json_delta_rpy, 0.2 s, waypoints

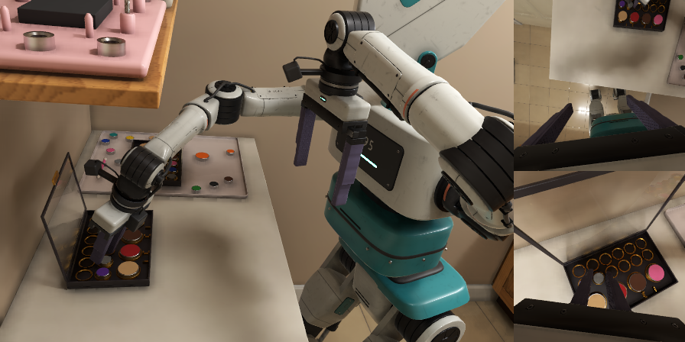R 651 -137 39, 27 -28 -92, -72 -69 0, 30. L 291 64 293, 0 0 -100, 0 -100 0, 128. Base. Camera 713 643 683, -40 -78 -49, -91 40 11

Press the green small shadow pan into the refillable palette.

{"right": {"position": {"x": -17.4, "y": -15.7, "z": 19.7}, "rotation": {"roll": 0.0, "pitch": 0.0, "yaw": -2.3}, "grip": 0.28}, "left": {"position": {"x": -0.4, "y": -0.1, "z": 0.1}}, "base": {"forward": 0.0, "left": -0.1, "turn_left": 0.0}}
